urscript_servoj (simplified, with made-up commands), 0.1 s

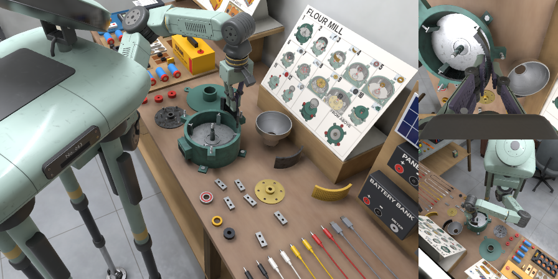R joints -29 113 63 117 57 101 24, 518 -221 969, 0 -1 -100, 87 -50 0, 10. Torso joints 552. Base. Camera -224 -598 1651, 59 38 -71, 53 -85 0
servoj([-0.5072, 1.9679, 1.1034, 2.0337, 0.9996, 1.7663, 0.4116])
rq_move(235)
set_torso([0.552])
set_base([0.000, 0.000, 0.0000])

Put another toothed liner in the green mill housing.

servoj([-0.5120, 1.9575, 1.1165, 2.0521, 1.0127, 1.7550, 0.4098])
rq_move(255)
